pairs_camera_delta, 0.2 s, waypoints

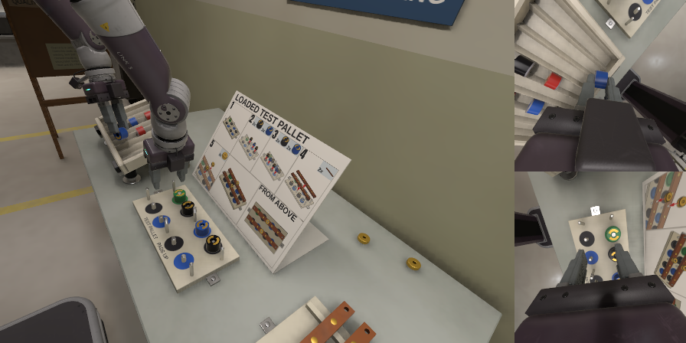R -216 17 626, -27 64 72, 80 -27 54, 52. L -392 -126 728, 15 93 35, -39 38 -84, 23. Base. Camera 514, 11 -81 -57

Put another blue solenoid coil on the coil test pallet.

R: position x=-43 y=-37 z=-15 rotation rx=+12.9 ry=-4.4 rz=+9.1 | L: position x=+35 y=+21 z=-53 rotation rx=-19.0 ry=-27.0 rz=-10.2 grip=-23 | base forward=+0 left=+0 turn_left=+0.0
